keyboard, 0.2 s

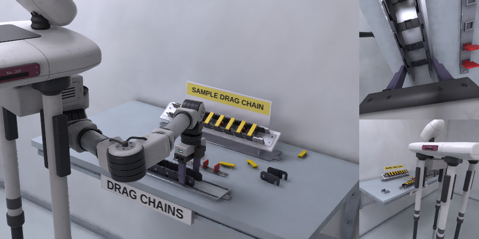R 59 792 1515, 0 100 0, 59 0 81, 67. Base. Camera 1674, 1 37 93, 100 -4 0

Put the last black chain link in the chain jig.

> r2
